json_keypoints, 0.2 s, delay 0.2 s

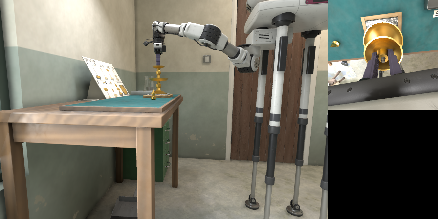R 778 91 1023, 1 0 -100, 18 -98 0, 21. Base. Camera 478 1279 894, 21 -97 -12, -98 -22 0
{"arm": {"points": [777.4, 91.0, 1142.8, 774.4, 111.3, 1022.8, 781.7, 70.6, 1022.8]}, "base": [0.0, 0.0, 0.000]}

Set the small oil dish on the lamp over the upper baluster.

{"arm": {"points": [777.2, 91.0, 1141.8, 772.5, 120.1, 1021.8, 783.4, 61.8, 1021.8]}}
